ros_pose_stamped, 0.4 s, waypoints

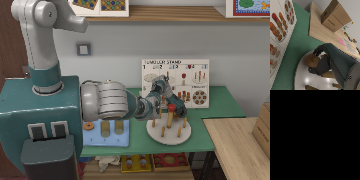R 505 -586 951, -3 1 -100, -46 -89 1, 50, tips 15 12 124, 24 76 126, 6 78 125, -10 43 56, -22 42 51. Base. Camera -535 -111 1867, 81 -18 -56, -19 -98 4
pose: {position: {x: 0.5054, y: -0.5860, z: 0.9511}, orientation: {x: 0.971, y: -0.238, z: -0.015, w: 0.000}}
gripper: {position: 0.0499}
thumb: {thumb_x: 0.0153, thumb_y: 0.0121, thumb_z: 0.1244}
index: {index_x: 0.0237, index_y: 0.0763, index_z: 0.1255}
middle: {middle_x: 0.0060, middle_y: 0.0779, middle_z: 0.1252}
ring: {ring_x: -0.0103, ring_y: 0.0426, ring_z: 0.0558}
little: {little_x: -0.0219, little_y: 0.0417, little_z: 0.0509}
base: {forward: 0.0000, left: 0.0000, turn_left: 0.000}

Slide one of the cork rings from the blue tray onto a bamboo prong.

pose: {position: {x: 0.5062, y: -0.5861, z: 0.9305}, orientation: {x: 0.971, y: -0.238, z: -0.014, w: 0.001}}
gripper: {position: 0.0349}
thumb: {thumb_x: 0.0168, thumb_y: 0.0262, thumb_z: 0.1233}
index: {index_x: 0.0224, index_y: 0.0681, index_z: 0.1244}
middle: {middle_x: 0.0061, middle_y: 0.0720, middle_z: 0.1240}
ring: {ring_x: -0.0107, ring_y: 0.0430, ring_z: 0.0553}
little: {little_x: -0.0216, little_y: 0.0417, little_z: 0.0509}
base: {forward: 0.0001, left: 0.0000, turn_left: 0.000}
